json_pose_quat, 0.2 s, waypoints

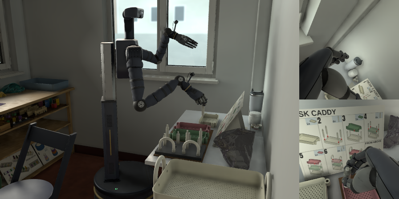R 524 -297 199, 47 28 -84, 51 -86 0, 12, tips 15 35 124, 22 62 124, 4 61 122, -10 40 66, -21 39 59. L 539 115 584, 38 -86 -33, -84 -47 25, 96, tips 15 12 123, 21 -106 124, 4 -106 125, -13 -107 122, -28 -104 102. Base. Camera -30 -2039 690, 11 96 -25, 99 -11 0
{"right": {"position": [0.524, -0.297, 0.199], "rotation": [0.076, -0.925, -0.251, -0.275], "gripper": 0.012, "thumb": [0.015, 0.035, 0.124], "index": [0.022, 0.062, 0.124], "middle": [0.004, 0.061, 0.122], "ring": [-0.010, 0.040, 0.066], "little": [-0.021, 0.039, 0.059]}, "left": {"position": [0.539, 0.115, 0.584], "rotation": [0.379, 0.737, -0.347, 0.439], "gripper": 0.096, "thumb": [0.015, 0.012, 0.123], "index": [0.021, -0.106, 0.124], "middle": [0.004, -0.106, 0.125], "ring": [-0.013, -0.107, 0.122], "little": [-0.028, -0.104, 0.102]}, "base": [0.000, 0.000, 0.000]}

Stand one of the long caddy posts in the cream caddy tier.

{"right": {"position": [0.590, -0.216, 0.192], "rotation": [0.097, -0.904, -0.317, -0.268], "gripper": 0.000, "thumb": [0.015, 0.043, 0.122], "index": [0.022, 0.059, 0.122], "middle": [0.005, 0.058, 0.121]}, "base": [0.000, 0.000, -0.001]}
